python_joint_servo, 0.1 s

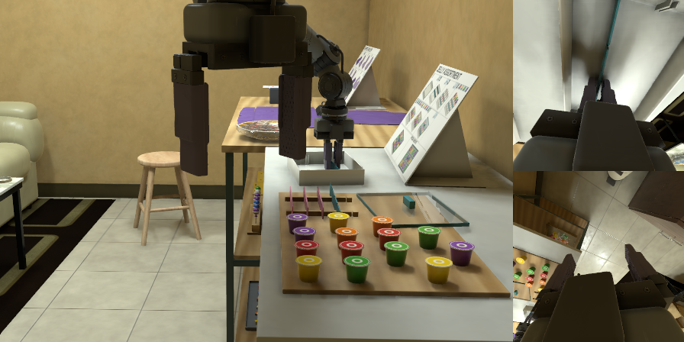R joints 82 25 -107 64 -69 2 131, 578 -213 278, 0 0 -100, 0 -100 0, 94. L joints -42 10 61 61 -50 -33 -50, -127 573 21, 0 0 -100, -52 -85 0, 14. Torso joints 680. Base. Camera 1000 -517 389, -78 58 -24, 60 80 1
right.servo_j([1.428, 0.428, -1.865, 1.126, -1.197, 0.032, 2.293])
right.gripper.move(0.094)
left.servo_j([-0.727, 0.174, 1.060, 1.065, -0.870, -0.573, -0.872])
left.gripper.move(0.014)
torso.move(0.680)
base.move(0.000, 0.000, 0.000)

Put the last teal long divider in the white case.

left.servo_j([-0.770, 0.141, 1.091, 1.187, -0.944, -0.612, -0.796])
